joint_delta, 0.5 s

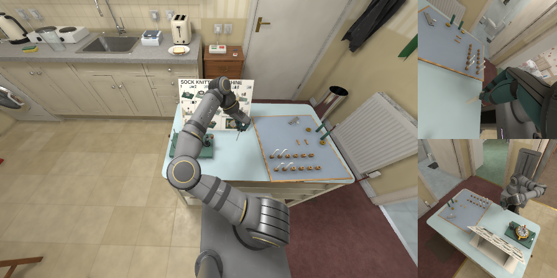R joints -73 77 -106 95 37 101 82, 412 31 219, 0 -1 -100, -45 -89 1, 0, tips 12 35 105, 14 45 106, 6 37 53. Torso joints 535. Base. Camera 12 161 697, 58 1 -81, 2 -100 0

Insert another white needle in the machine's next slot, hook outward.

R457481534243548518480500t501509497i501492497m500499501 T501 B500500500
